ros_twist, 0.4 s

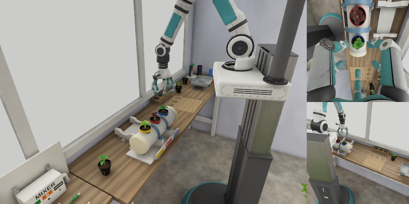R 452 -75 311, 0 0 -100, 31 -95 0, 85, tips 0 -50 146, 48 -16 146, 30 41 146, -30 41 147, -47 -15 146. Base. Camera 252 1023 785, 21 -87 -44, -97 -22 -3

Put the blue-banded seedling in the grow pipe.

finished: true
